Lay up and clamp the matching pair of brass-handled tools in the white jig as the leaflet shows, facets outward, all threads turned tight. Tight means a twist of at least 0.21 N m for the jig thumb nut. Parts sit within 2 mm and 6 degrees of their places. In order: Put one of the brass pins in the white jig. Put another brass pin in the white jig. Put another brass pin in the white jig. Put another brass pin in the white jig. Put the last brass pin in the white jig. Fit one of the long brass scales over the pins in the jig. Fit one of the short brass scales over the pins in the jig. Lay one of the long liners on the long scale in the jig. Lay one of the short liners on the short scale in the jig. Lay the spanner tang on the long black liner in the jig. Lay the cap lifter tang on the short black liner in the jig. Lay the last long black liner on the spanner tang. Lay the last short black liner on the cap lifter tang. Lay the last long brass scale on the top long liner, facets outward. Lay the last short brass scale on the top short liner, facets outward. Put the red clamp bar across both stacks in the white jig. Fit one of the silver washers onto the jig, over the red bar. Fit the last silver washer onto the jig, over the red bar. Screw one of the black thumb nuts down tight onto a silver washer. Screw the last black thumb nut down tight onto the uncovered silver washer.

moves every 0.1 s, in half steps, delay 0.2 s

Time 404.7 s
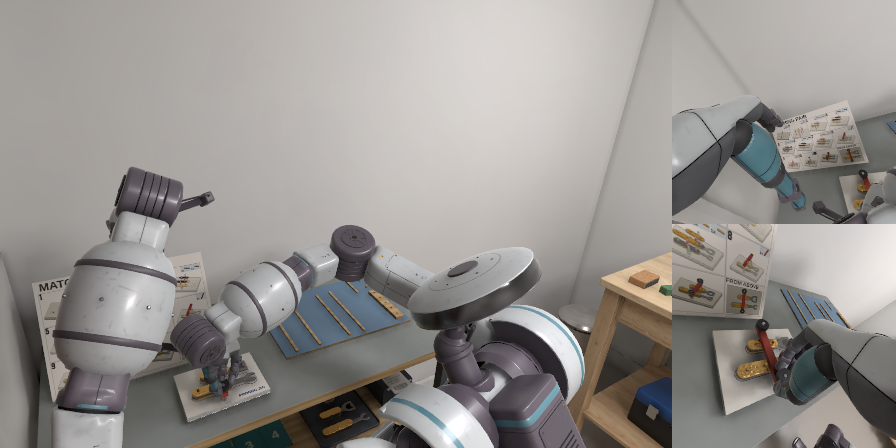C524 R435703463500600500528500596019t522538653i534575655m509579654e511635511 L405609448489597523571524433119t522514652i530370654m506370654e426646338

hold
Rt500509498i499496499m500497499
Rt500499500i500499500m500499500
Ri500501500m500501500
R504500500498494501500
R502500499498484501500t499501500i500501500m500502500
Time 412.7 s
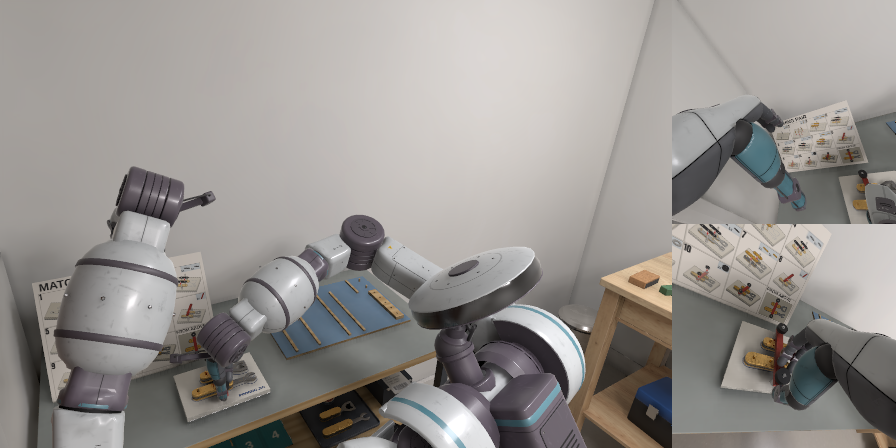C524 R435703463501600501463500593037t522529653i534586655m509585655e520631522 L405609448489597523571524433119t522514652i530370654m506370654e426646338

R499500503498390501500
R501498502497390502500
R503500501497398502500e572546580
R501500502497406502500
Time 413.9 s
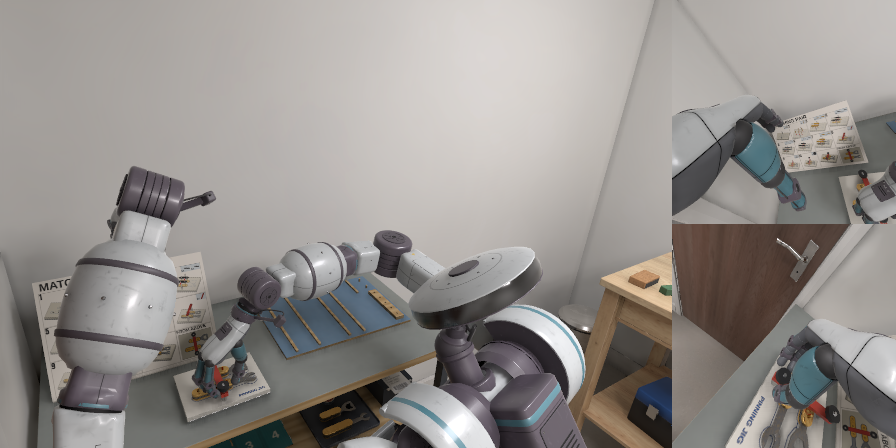C524 R436703463500600501430501429036t521530653i534586655m509586655e543657551 L405609448489597523571524433119t522514652i530370654m506370654e426646338

R499504498499414498500e445552459
R497502499501406497500
R497500499501398497500e419524426
R499500498499410498500
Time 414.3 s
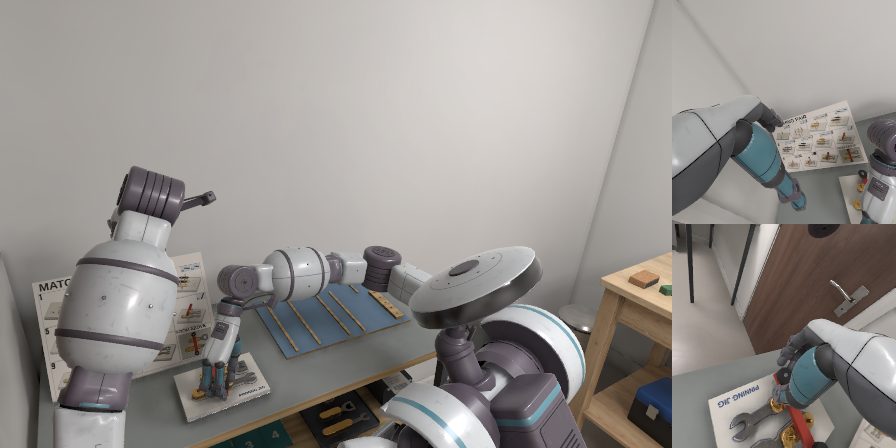C524 R436702463499600500484500401036t521530653i534586655m509586655e532667544 L405609448489597523571524433119t522514652i530370654m506370654e426646338

R499498498501432497500e446498442
R500502500501462497500
hold
R500500500502498499500
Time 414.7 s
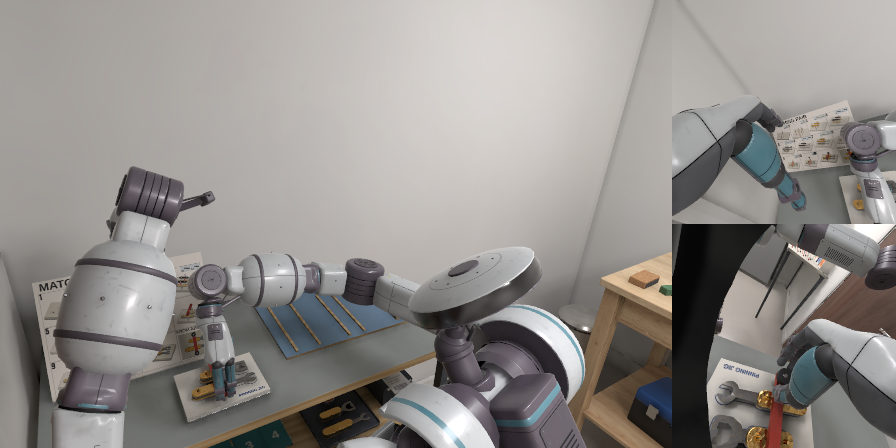C524 R436702463500600499534499406036t521530653i534586655m509586655e521669532 L405609448489597523571524433119t522514652i530370654m506370654e426646338

hold
R500500500t500502500i500498500m500498500
Rt500505500i500495500m500495500
Rt500505500i500495500m500495500
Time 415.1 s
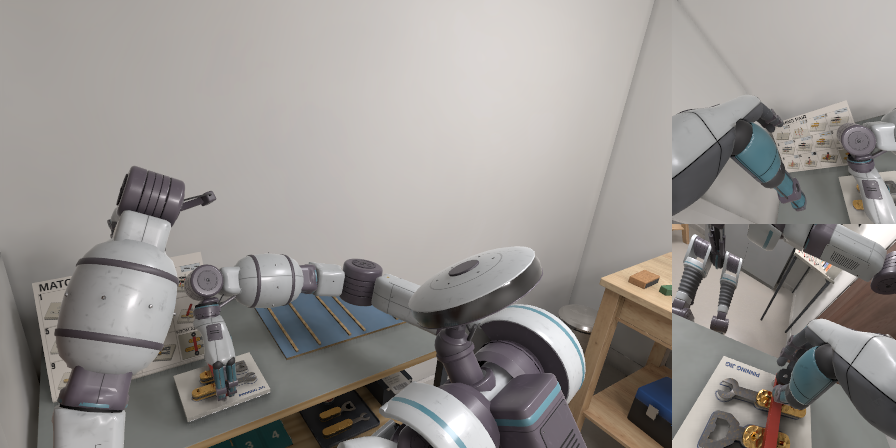C524 R436702463500600499535499406035t521530653i534586655m509585655e521669532 L405609448489597523571524433119t522514652i530370654m506370654e426646338

R500500500500502500500t500505500i500494500m500495500
Rt500504500i500494500m500495500
R500500500500504500500t500499500i500494500m500495500
R500500500500510500500i500494500m500500499
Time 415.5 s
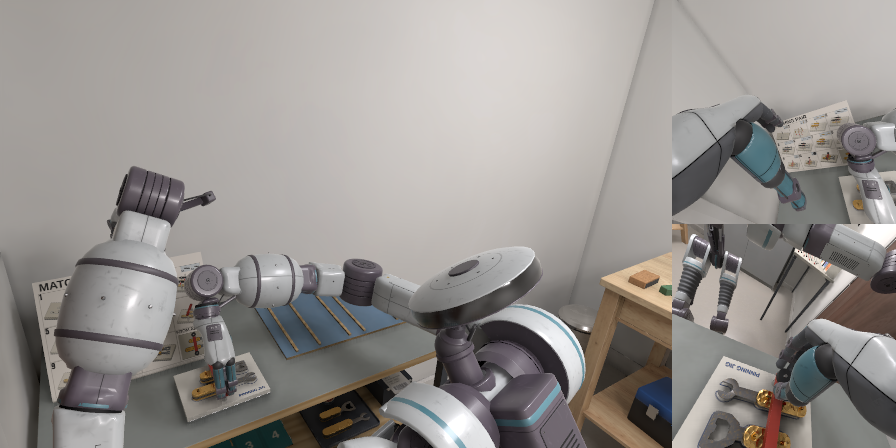C524 R436702463500600500534500406024t521535653i534578655m509579655e521669532 L405609448489597523571524433119t522514652i530370654m506370654e426646338

R501502502500526500500t500507498i499498499m500497498e520498523
R499502503500544500500t501515497i499496498m500494497
R499500503500568500500t502520495i498493497m500491497e554492555
R501500502499588503500
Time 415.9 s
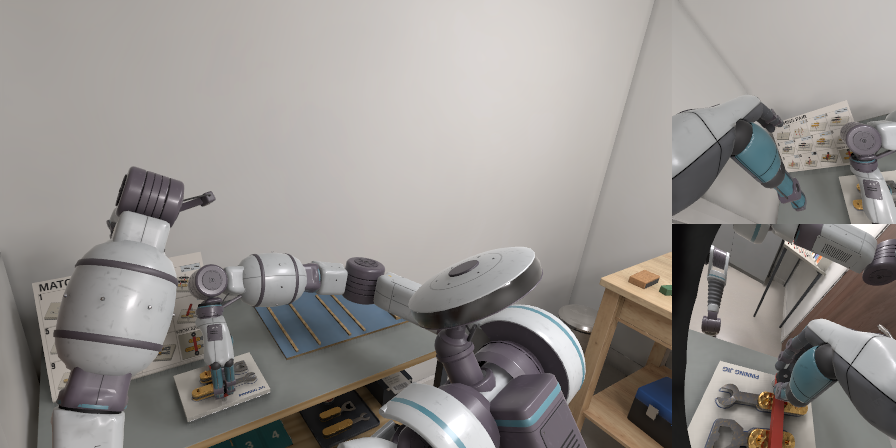C524 R436703463501600500517500401021t521536653i534576655m509579654e525669536 L405609448489597523571524433119t522514652i530370654m506370654e426646338

R500498500499594503500t502516495e573468565
R500498500498590501500i498491497m499490496
R498498501497584502500
R499498503498578504500e547436529
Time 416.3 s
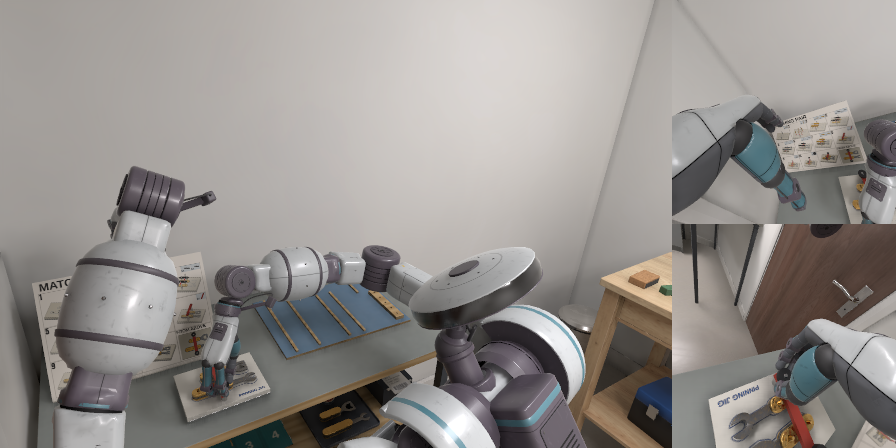C524 R436703463501600501455501411020t522538653i534577655m509579655e538662548 L405609448489597523571524433119t522514652i530370654m506370654e426646338

R499496503499574503500
R498496501499574503500
R499498503499574503500e510466501
R499498503501574502500e492522498
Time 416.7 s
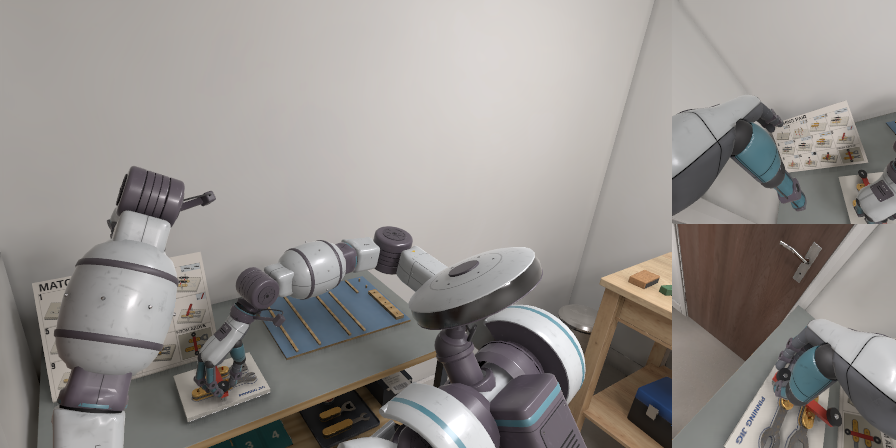C524 R436703462501600500415501448020t522537653i534577655m509578654e544649551 L405609448489597523571524433119t522514652i530370654m506370654e426646338

R499498503500580500500e473536487
R499498503500586500500
R499498503503592501500
R501498502503598501500e443456444
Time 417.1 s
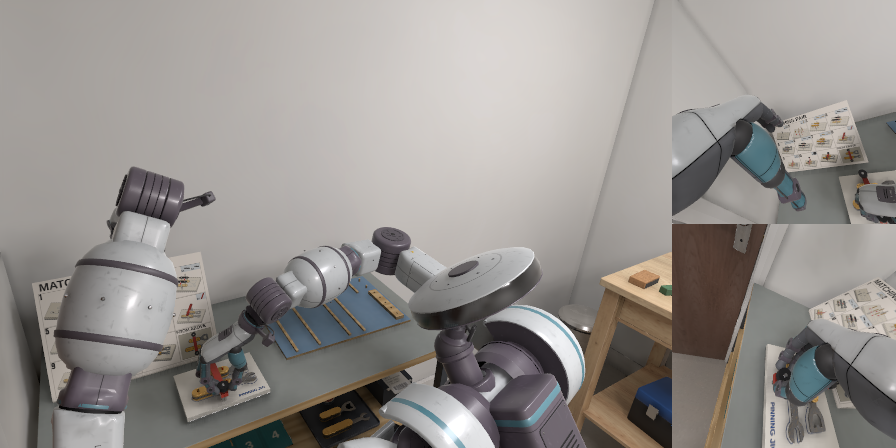C524 R436703462501600499400501503020t523538653i534577655m509578654e540652549 L405609448489597523571524433119t522514652i530370654m506370654e426646339

R501498502503602501500t498516496m500492497
R501498502502602499500e426472421
R501498502502602496500e430448412 Le500502500
R501498502502602496500e435450409
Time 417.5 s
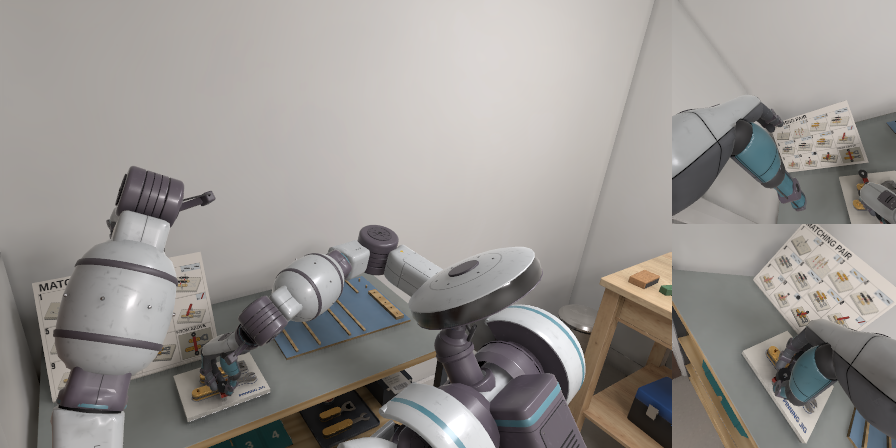C524 R435703462500600498427501568020t523537653i534577655m509578654e528646536 L405609448489597523571524433119t522514652i530370654m506370654e426646338

R504498502503602498500e439460408
R504500502503602498500e447468413
R504500502503590498500
R506498501502570496500e471488447
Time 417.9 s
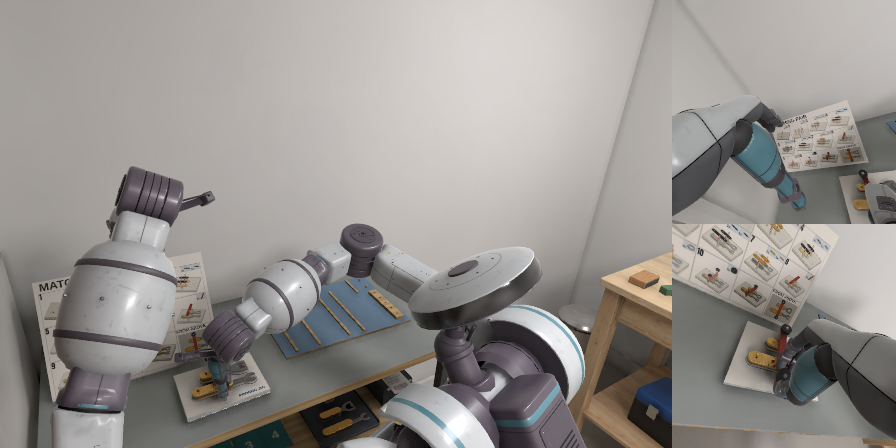C524 R435703463499600499493501600020t522537653i534577654m509578654e516637519 L405609448489597523571524433119t522514652i530370654m506370654e426646338

R506498501501544497500e485482465
R506498501
hold
hold
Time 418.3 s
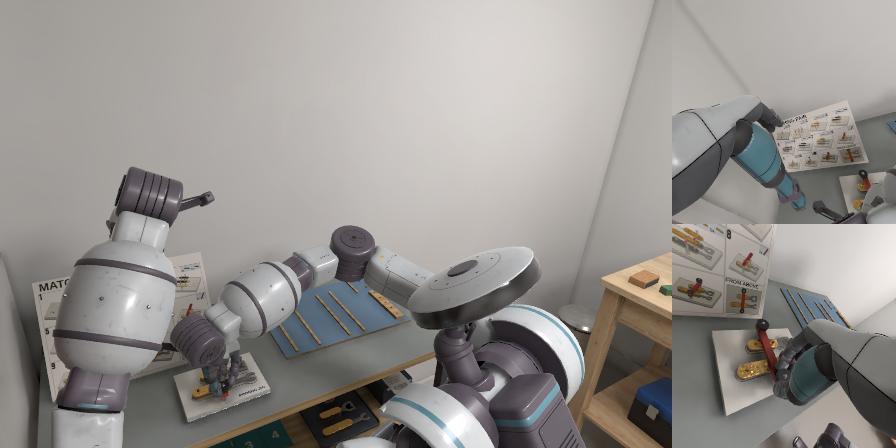C524 R435703463500600500528500596020t522536653i534576654m509577654e511636511 L405609448489597523571524433119t522514652i530370654m506370654e426646338

Ri499493498m500493498
Rt499508498i500497499m500497499
Rt500499500i499500500m500500499
R504500500499498498500i500501500m500501500
R503500498499496498500m500501500
R501500497499486498500t499501500i500501500m500502500
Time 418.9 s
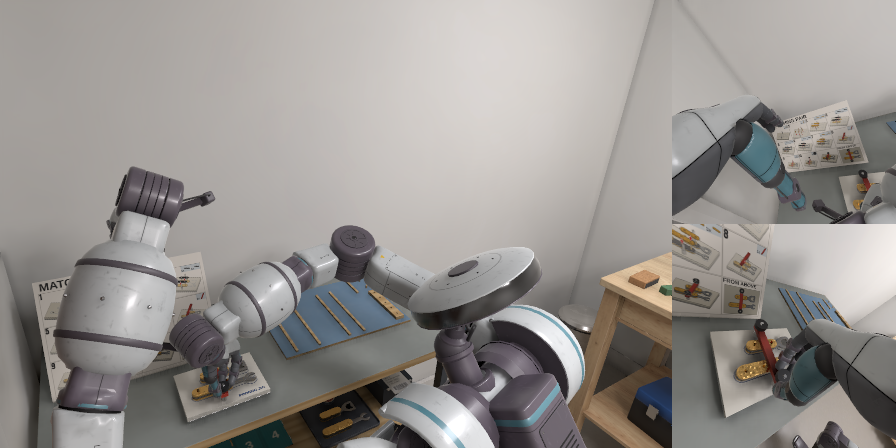C524 R435703463500600500528500596024t523533654i534577655m509578654e511635511 L405609448489597523571524433119t522514652i530370654m506370654e426646338

R501500497500472500500t499500500i500502500m500502500
R499500498500450500500t499496499i499506499m500505500e522476524
R499500498500430500500t499495499i499508499m500506500
R502498499498412501500t499497499i500507500
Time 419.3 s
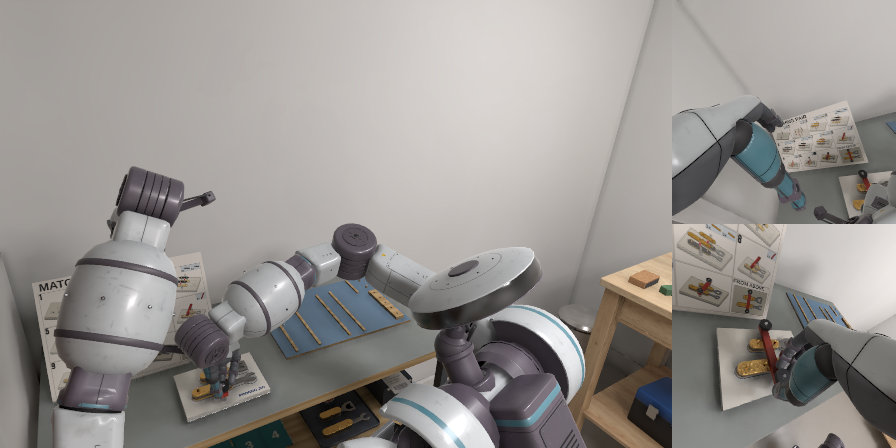C524 R435703463501600500508500600028t522533654i534580654m509581654e514633514 L405609448489597523571524433119t522514652i530370654m506370654e426646338

R502498499498400501500i500503501
R502498499498394501500e561530592
R502500499498394501500i500499500
R501502502498394501500t500501501
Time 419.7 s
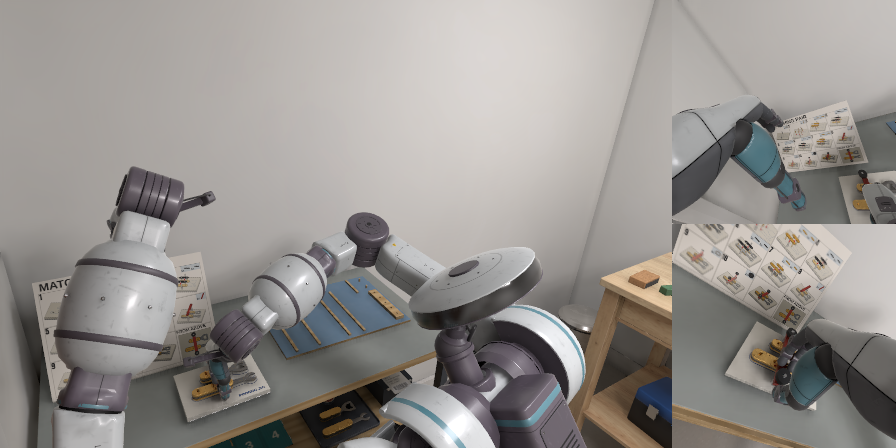C524 R435703462501600501443500582036t522530653i533587655m509585654e524633528 L405609448489597523571524433119t522514652i530370654m506370654e426646338

R501500502498396501500e574534583
R502500503498402501500
R501498502497408502500
R499500503496414500500e542546544
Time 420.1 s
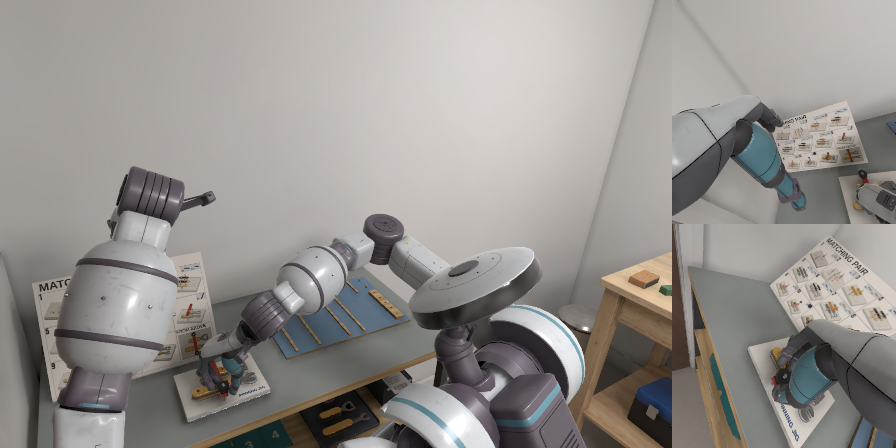C524 R435703463501600502402501521035t522530654i533586654m509585654e537640544 L405609448489597523571524433119t522514652i530370654m506370654e426646339

R499502503496420500500
R499500503496424500500
R500502500497424499500
R497500502497424499500
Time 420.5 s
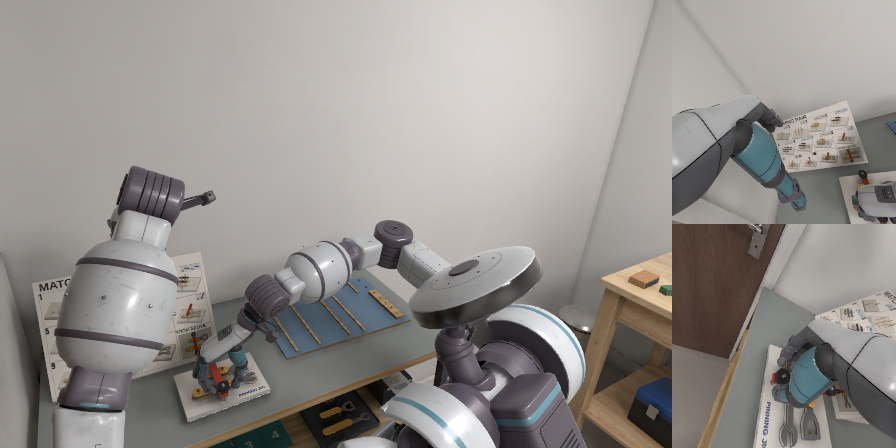C524 R436703463500600501407501463035t522531654i533586654m509585654e544650551 L405609448489597523571524433119t522514652i530370654m506370654e426646338

R498502501497424499500
R499502503497422499500e470560483
R498502501499418498500
R497502499499412498500
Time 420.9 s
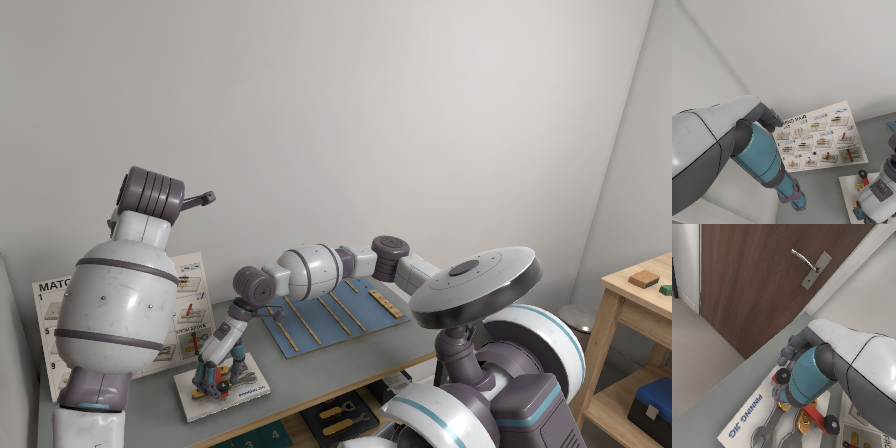C524 R436703463500600500441500419035t522531654i533586654m509585654e541662550 L405609448489597523571524433119t522514652i530370654m506370654e426646338

R499502498499406498500e432534442
R499502498499410498500e431506437
R499498498501426497500e442488442
R499500498501450497500
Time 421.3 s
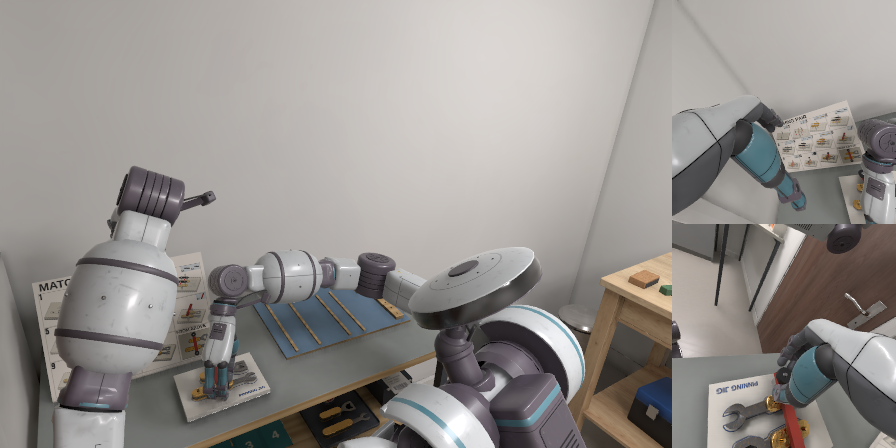C524 R435703463499600499502499400035t522531654i533586654m509585654e528669540 L405609448489597523571524433119t522514652i530370654m506370654e426646338

R499500498502474499500
hold
hold
hold
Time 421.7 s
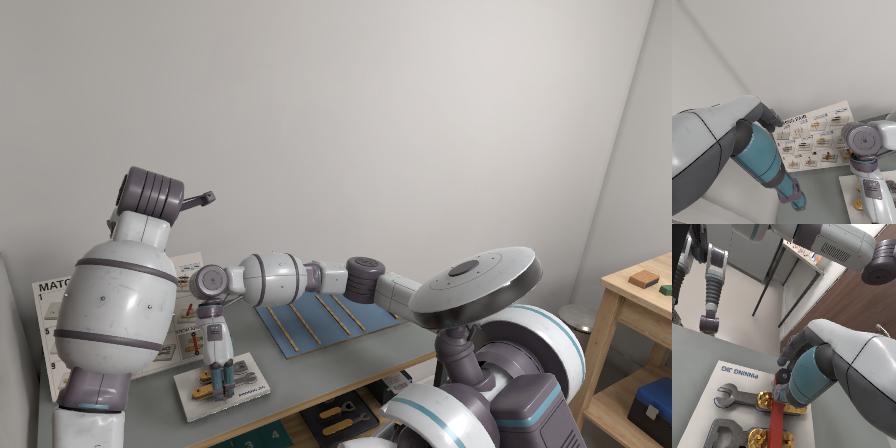C524 R435703463500600500526500403035t522531654i533586654m509585654e523668534 L405609448489597523571524433119t522514652i530370654m506370654e426646338

Rt500504499i500498500m500498500
R500500500500502500500t500506499i500496500m500496500
Rt500505500i500496500
R501500502500504500500i500496500m500496500
R501500502500506500500t500498500i500496500m500496500
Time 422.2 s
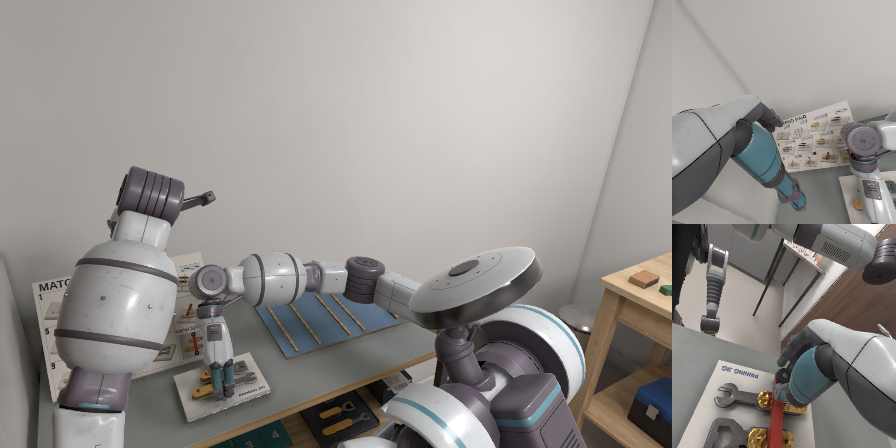C524 R435703463500600500525500403028t522535653i533583654m509583654e523668534 L405609448489597523571524433119t522514652i530370654m506370654e426646338

R500500500500510500500i500496500m500496500
R500500500500528500500i500495500m500501500e522494524
R501500502500548500500i500495500
R502498503498572501500i500501500m500499500e557484556
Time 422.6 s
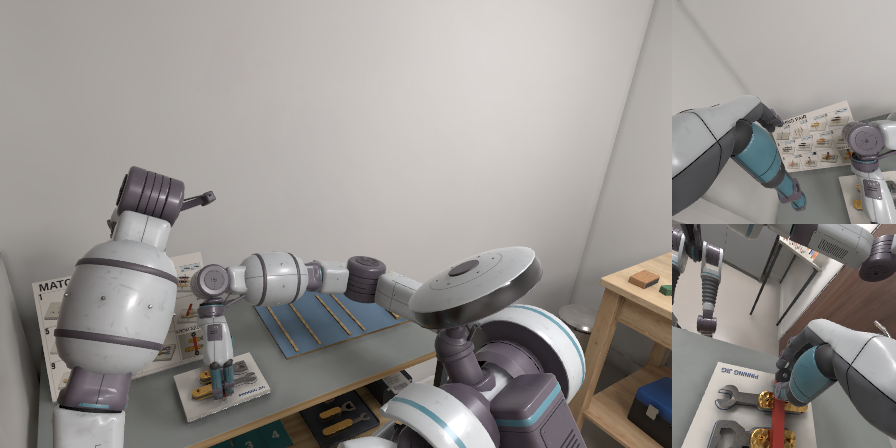C524 R435703463500600500518500402025t522534653i533578654m509580655e525668537 L405609448489597523571524433119t522514652i530370654m506370654e426646338

R501498502498590501500t500507499i499498499m500495499
R500498500498592501500t501513497i499495498m500492498e565456553
R500498500499586503500t501517495i499491497m499490496
R500498500499580503500t501514496
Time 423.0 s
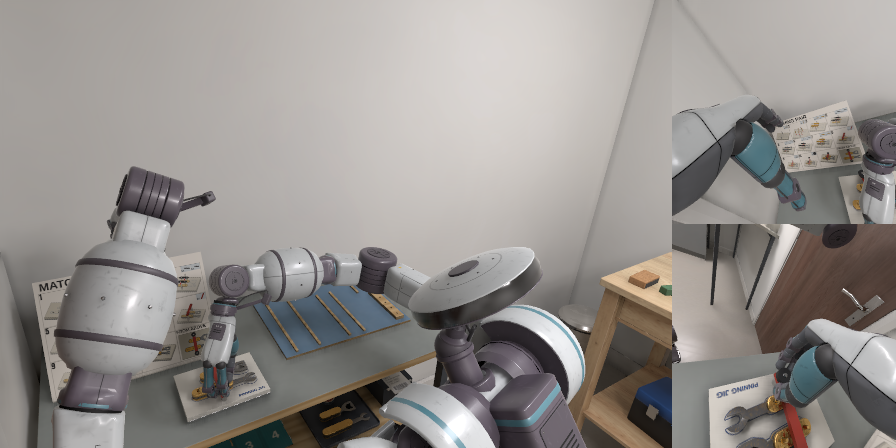C524 R436703463501600501464501407022t522537653i534577655m509580655e537662547 L405609448489597523571524433119t522514652i530370654m506370654e426646338

R500496500498576504500i498491498m499491497e537426517
R498496501498572504500t501514496
R500496500499572503500e512442497
R500498500500574500500e495496496
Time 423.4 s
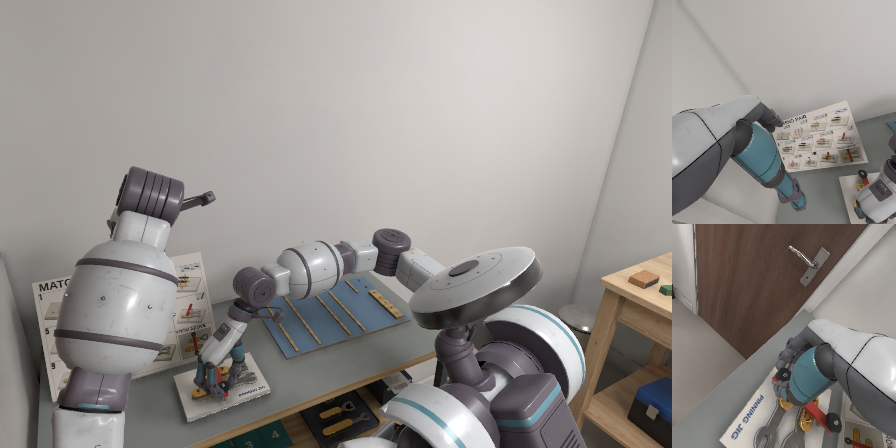C524 R436703463501600500419501441019t522538652i534576655m508578654e545647551 L405609448489597523571524433119t522514652i530370654m506370654e426646338

R498498501500576500500e477534491
R498498501501580502500e465524479
R500498500503588501500
R500498500503594501500e447466451
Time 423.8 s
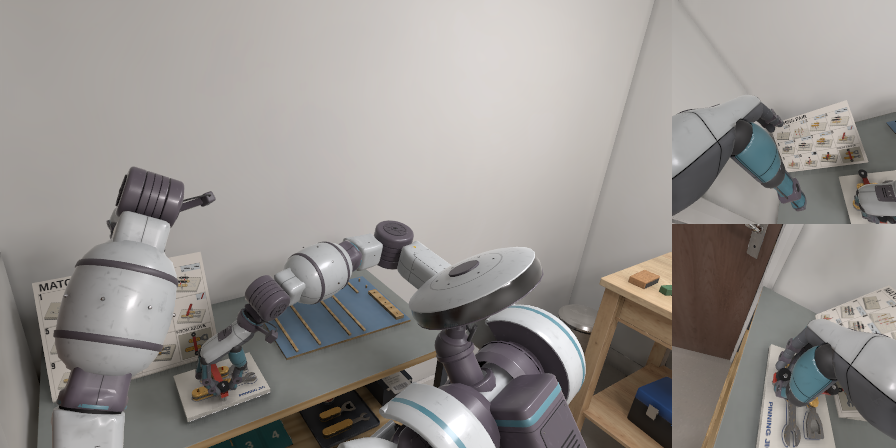C524 R435703463501600499400501491019t522538652i533576655m508578654e541649549 L405609448489597523571524433119t522514652i530370654m506370654e426646338

R499498498502600499500e437456436
R500498500502606499500 Le500500500
R500498500502608499500e426460410
R500498500503610498500e428454401
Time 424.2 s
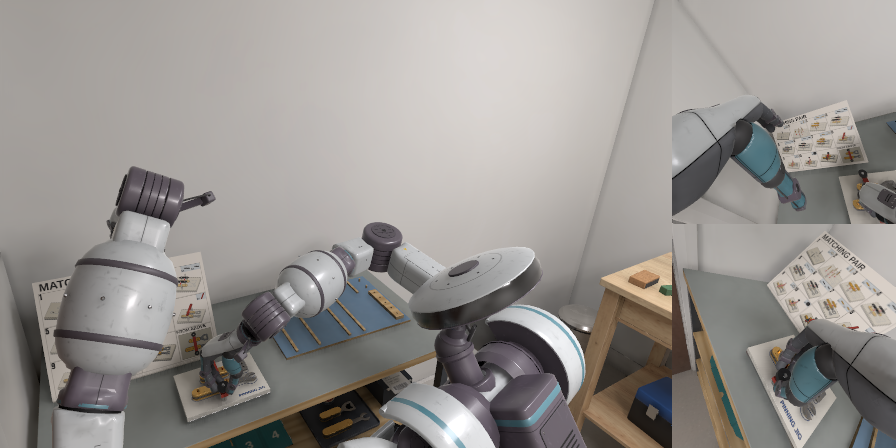C524 R435703462500600498418501557019t523538652i534576655m508578654e529643537 L405609448489597523571524433119t522514652i530370654m506370654e426645338

R500498500502610496500t499514496m500493497e434470404 Le501498497
R500498500502608496500e442478409
R503498501502592499500e458480427
R503498501502570499500e470486446
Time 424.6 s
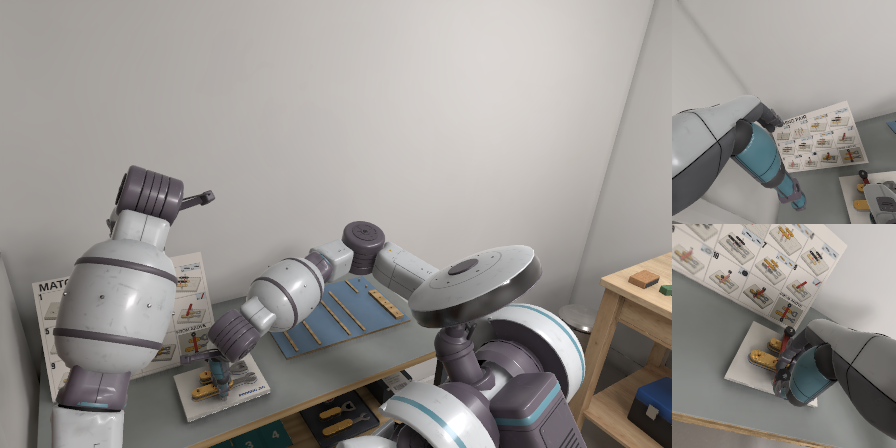C524 R435703463500600499494501600019t522537652i534576655m508577654e515637518 L405609448489597523571524433119t522514652i530370654m506370654e426646338

R503498501502540499500
R503498501501516497500e493496485
hold
hold
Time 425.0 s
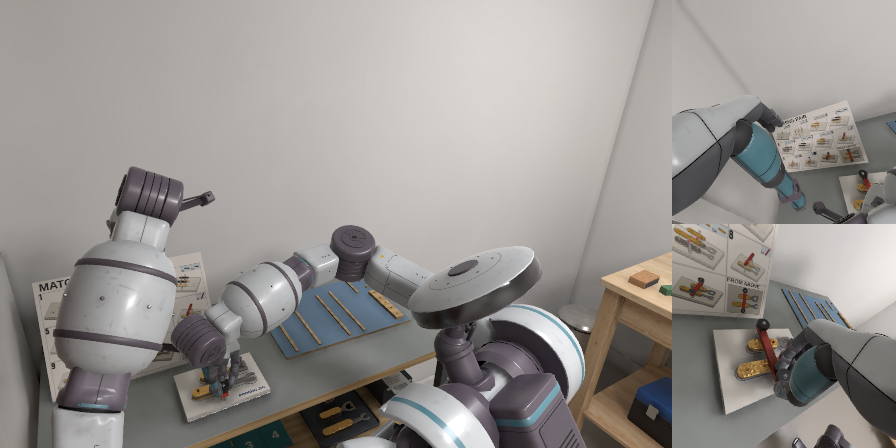C524 R435703463500600500528500596019t522537652i533576655m508577654e511635511 L405609448489597523571524433119t522514652i530370654m506370654e426646338

hold
Rt499513497i499494498m500495498
Rt500505499i500497499m500498499
R502498499500496500500t500499500i500501500m500501500
R502498499498494501500
R502498499498486501500i499501500m500501500
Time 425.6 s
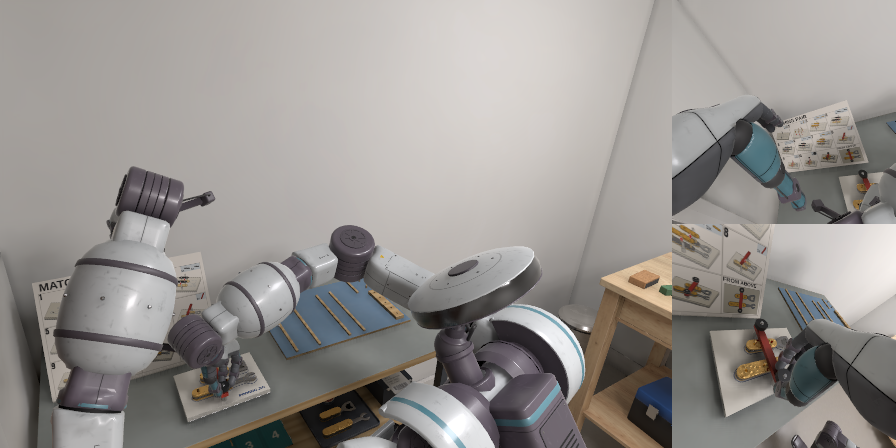C524 R435703463501600500528500596021t522536653i534576655m509578654e511635510 L405609448489597523571524433119t522514652i530370654m506370654e426646338

R502498499500472500500t500499500
R501498497500448500500t500498500i500502500m500502500
R501498497500426500500t499494500i500507500m500507500e535478544
R502498499498406501500i500509499m500508500
